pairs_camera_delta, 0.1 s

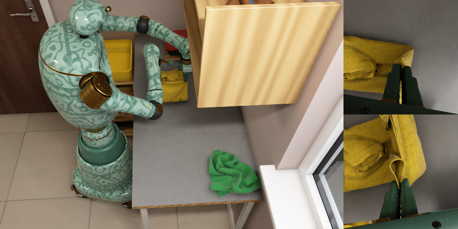R -66 -188 1740, 17 55 82, 5 82 -57, 4. L 76 -191 1741, 0 66 75, 4 75 -66, 5. Base. Camera 2193, 0 -62 -78

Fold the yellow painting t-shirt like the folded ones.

R: position x=+0 y=+1 z=-1 rotation rx=+0.1 ry=+0.0 rz=+0.0 grip=-1 | L: position x=+0 y=+1 z=-1 grip=+2 | base forward=+11 left=+46 turn_left=+1.9
